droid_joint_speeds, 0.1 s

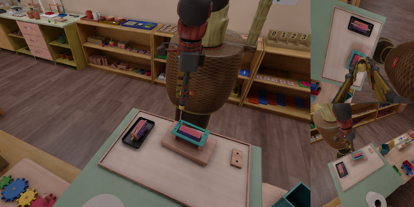R joints -5 -5 42 119 -1 24 -107, 384 30 935, -1 -1 -100, -92 -39 1, 24. Torso joints 265. Camera 853 170 1312, -67 -36 -65, -47 88 0

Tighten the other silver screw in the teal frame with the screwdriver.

[-0.02, 0.00, 0.00, 0.01, -0.06, 0.00, 2.23, 0.88, 0.000]
